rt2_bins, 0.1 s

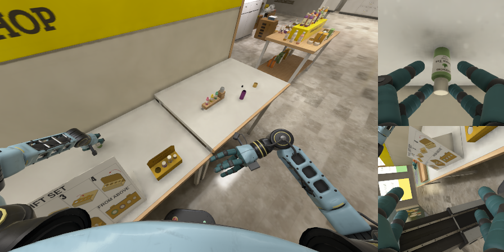R 294 -92 1086, -33 85 -41, 15 -38 -91, 99, tips 19 -58 131, 19 58 131, -19 58 131, -19 -58 131. L 475 604 872, 37 34 -87, -68 74 0, 43, tips 18 29 131, 19 -30 131, -19 -19 130, -19 19 130. Base. Camera 127 6 1542, 61 4 -79, 7 -100 0

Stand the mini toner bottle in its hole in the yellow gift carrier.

0 128 128 128 128 128 128 27 128 128 128 128 128 128 128 128 128 128 128 128 128 128 128 128 128 128 158 128 128 128 128 128 128 128 133 126 128 123 125 128 128 128
